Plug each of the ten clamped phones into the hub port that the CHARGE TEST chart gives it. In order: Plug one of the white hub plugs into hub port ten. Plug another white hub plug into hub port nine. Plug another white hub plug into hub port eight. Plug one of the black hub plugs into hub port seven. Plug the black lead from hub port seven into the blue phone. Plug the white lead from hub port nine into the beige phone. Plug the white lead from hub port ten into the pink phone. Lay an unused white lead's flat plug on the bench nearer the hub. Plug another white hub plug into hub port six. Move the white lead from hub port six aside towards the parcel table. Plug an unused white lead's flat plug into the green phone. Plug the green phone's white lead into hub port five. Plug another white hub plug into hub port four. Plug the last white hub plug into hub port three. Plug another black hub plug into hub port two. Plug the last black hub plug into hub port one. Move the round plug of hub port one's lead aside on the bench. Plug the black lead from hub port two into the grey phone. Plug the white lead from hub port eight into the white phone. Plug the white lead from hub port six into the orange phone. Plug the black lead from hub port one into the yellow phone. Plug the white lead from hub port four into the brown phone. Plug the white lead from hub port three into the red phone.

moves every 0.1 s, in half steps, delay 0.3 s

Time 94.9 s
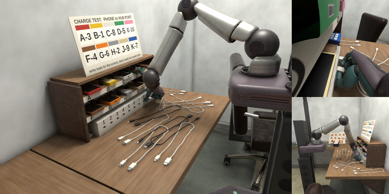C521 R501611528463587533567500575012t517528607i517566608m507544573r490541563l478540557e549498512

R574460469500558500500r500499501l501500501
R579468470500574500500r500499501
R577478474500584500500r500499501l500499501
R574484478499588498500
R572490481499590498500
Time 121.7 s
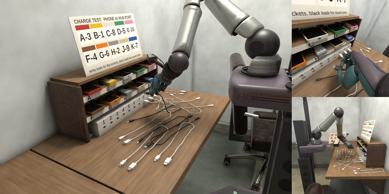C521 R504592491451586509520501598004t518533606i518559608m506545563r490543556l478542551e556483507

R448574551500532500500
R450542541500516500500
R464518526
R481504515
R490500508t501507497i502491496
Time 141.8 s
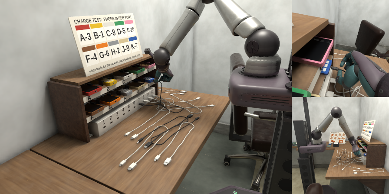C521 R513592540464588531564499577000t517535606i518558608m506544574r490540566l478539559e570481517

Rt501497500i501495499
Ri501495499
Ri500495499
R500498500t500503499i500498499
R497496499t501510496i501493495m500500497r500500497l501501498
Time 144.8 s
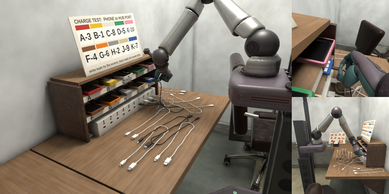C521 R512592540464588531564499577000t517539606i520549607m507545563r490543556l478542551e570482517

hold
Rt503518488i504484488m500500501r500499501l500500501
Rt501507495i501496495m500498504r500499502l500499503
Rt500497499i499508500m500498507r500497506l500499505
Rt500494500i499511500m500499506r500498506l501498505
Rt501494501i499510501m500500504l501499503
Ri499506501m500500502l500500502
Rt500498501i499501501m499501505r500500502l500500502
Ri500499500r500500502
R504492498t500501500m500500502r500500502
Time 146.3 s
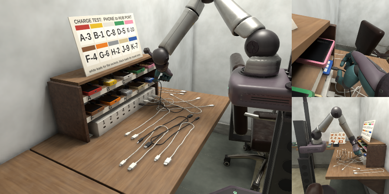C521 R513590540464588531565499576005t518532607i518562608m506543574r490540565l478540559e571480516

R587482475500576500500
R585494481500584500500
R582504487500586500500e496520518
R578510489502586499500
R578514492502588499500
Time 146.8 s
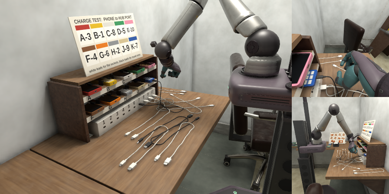C521 R528583535477588543588500547008t518530607i518563608m506543574r490540566l478539560e573475513

R575516491502588499500
R573520492500586500500
R571526493500586500500
R566538496500586500500
R559554500502586499500e524550548
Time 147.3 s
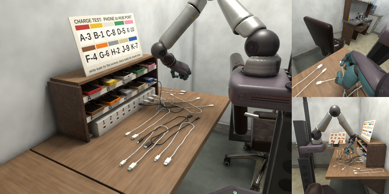C521 R546586533508587549598500483008t518530607i518563608m506543574r490540566l478539560e575480518

R549570503502584499500
R540582506500580500500
R531586506500564500500
R523584505500542500500
R515564503500520500500
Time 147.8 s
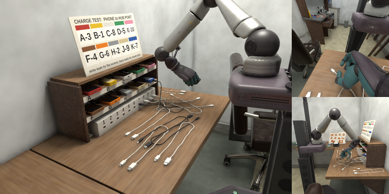C521 R560597532537586534568500426008t518530607i518563608m506543574r490540566l478539560e579491528

hold
R504510500
hold
hold
hold
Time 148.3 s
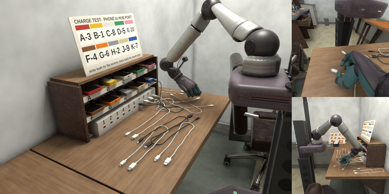C521 R565611533545586524547500412008t518530607i518563608m506543574r490540566l478539560e580500533

hold
hold
R499498498
hold
hold
R501500497
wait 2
R511516503500498500500
R523532508501496502500
R526542511
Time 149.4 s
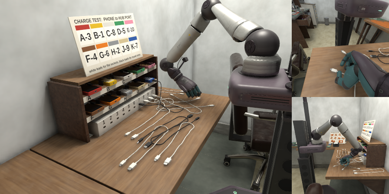C521 R564611532544586524547500412008t518530607i518563608m506543574r490540566l478539560e580500533

R521536509
R512526505500498500500
R505516502
hold
R502504499
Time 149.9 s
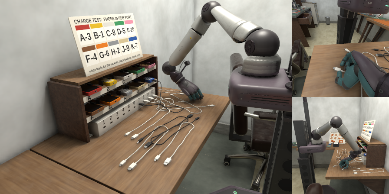C521 R568618534543587525549500413008t518530607i518563608m506543574r490540566l478539560e580504535

Rt500505500i500495500
hold
hold
Ri500495500
Rt499498500i500499500
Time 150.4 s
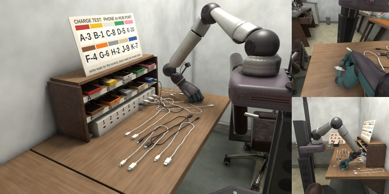C521 R569619535543587525549500413004t518533606i518560608m506543574r490540566l478539560e580505535

Rt500501498i501496498m500500498r500500499l501501499
Rt500505497i501494497m500500497r500500497l501500497
Rt500507497i501493497m500500497
Rt500508497i501493497m500500497r500500497l501500497
Rm500500497r500500497l501500497
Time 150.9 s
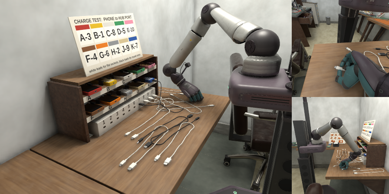C521 R569619535543587525549500413002t518534605i519557607m506543573r490540565l479539559e580505535

Rm500500497
Rt500508496i501492497m500500497r500500497l500500498
Rm500500497r500500497l500500498
hold
R501496497m500500497r500501498l500501498
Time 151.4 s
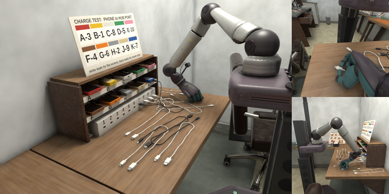C521 R569619535543587525550500413001t518534606i519557607m506543568r490540560l479539554e580505535

R497466490500492500500
R491430480500482500500
R483396468500462500500t500506497i501495497m500501498r499501499l500501499
R479382461500444500500t500503498i501497498
R470382457500428500500t500504498m500501499r499501499e489404438
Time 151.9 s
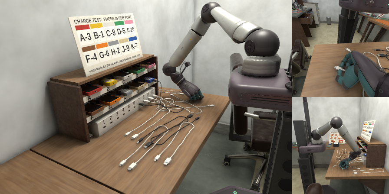C521 R567612533541587528555500417001t518534606i518557608m506543564r490541558l479540552e580501533

R463390457500422500500t500505498i501496498r500502499l500501500
R451404456501420497500i500495498
R440418457501418497500t501506497i501494497
R427440458501416497500t500504498i500496498
R418458458500416500500t500503498
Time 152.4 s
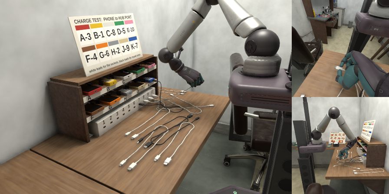C521 R560590525523587544588501453002t518534606i519557607m506545563r490543556l478542551e578480520

R409480459500416500500i501497499
R405494460500416500500m500500501r500500501e455502472
R403504464502416499500e456510478
R399510466500418500500t500504498i500496498
R397518470501418502500t500505498i500495498
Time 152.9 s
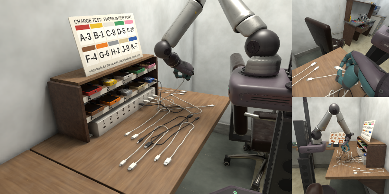C521 R538581516490587549598500522002t518534606i519557608m506545563r490543557l478542551e570474509

R393526474501420502500i501495497m500500499r500500499
R389536492501424502500t501507497i501494497
R390540512500430500500i501493496
R402538529500448500500t501508496i501492496
R419528535500468500500e481534519
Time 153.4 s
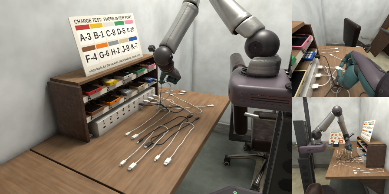C521 R515586510465587536572499570002t518534606i519557608m506545563r490543557l478542551e561478506

R446516530t501509496l500500499
R469506522499496503500
R486502512t501508496
R495498507t501505498i501495498
Rt500504498i500496498l501500501
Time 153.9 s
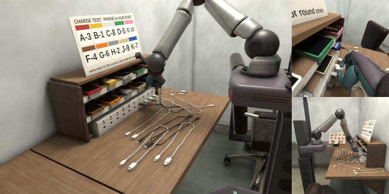C521 R498592515458587526552499585002t518534606i518557608m506545563r490543556l478542551e557484509

R501498502i501496498m500500501
Rr500500501
hold
R503500501
hold
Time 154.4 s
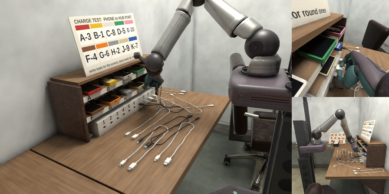C521 R497592516457587526552500585002t518534606i519557608m506545564r490543556l478542551e557484509

hold
hold
R504500503
hold
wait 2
R498498501505500502500
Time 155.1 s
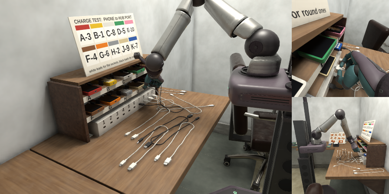C521 R497592517457587526552500585002t518534606i519557608m506545564r490543557l478542552e557484509

R495496503509500504500
R495498503507500505500
R496498502
R499500503
R499500503
R499500503
